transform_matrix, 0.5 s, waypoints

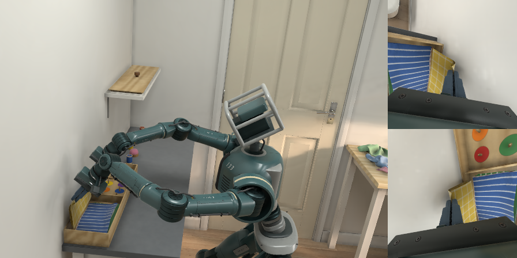R 695 19 946, 61 0 -79, -79 0 -61, 2. L 693 210 948, 62 1 -79, 79 0 62, 2. Base. Camera 256 1441 1752, 2 -93 -36, -100 -5 9
right matrix: 0.000 -0.790 0.613 0.695 -1.000 0.001 0.001 0.019 -0.001 -0.613 -0.790 0.946; gripper: 0.002
left matrix: -0.005 0.788 0.615 0.693 1.000 0.002 0.006 0.210 0.003 0.615 -0.788 0.948; gripper: 0.002
base: 0.000 0.000 0.000

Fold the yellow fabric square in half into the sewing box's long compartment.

right matrix: 0.000 -0.789 0.614 0.699 -1.000 0.001 0.001 0.019 -0.001 -0.614 -0.789 0.924
left matrix: -0.006 0.787 0.617 0.697 1.000 0.004 0.005 0.210 0.001 0.617 -0.787 0.927; gripper: 0.001
